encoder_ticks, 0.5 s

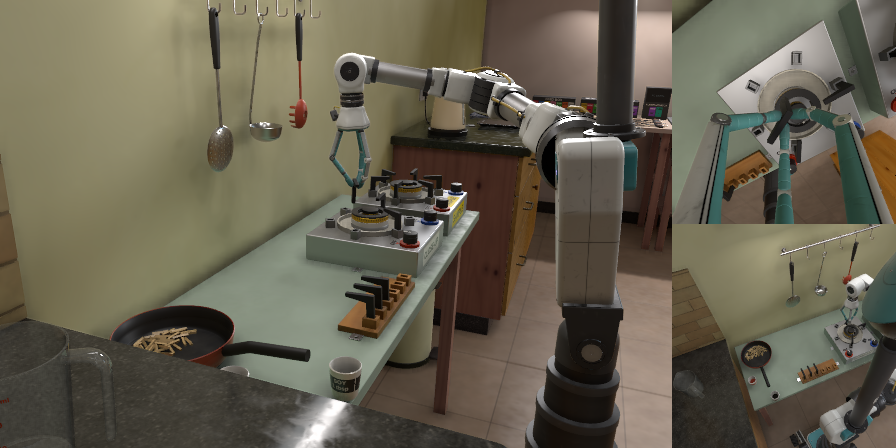R joints 117 65 -101 78 -86 102 -11, 561 -443 970, -5 -5 -100, -91 -41 7, 11, tips 0 -9 197, 11 7 200, -11 7 200. Torso joints 263. Camera 142 1017 1357, 29 -90 -31, -95 -31 1
3374,2783,897,2936,1075,3209,1920,11,0,-9,197,11,7,200,-11,7,200,263

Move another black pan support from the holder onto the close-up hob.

3345,2755,897,2781,1042,3186,1502,13,0,13,188,0,-12,192,0,-12,193,263
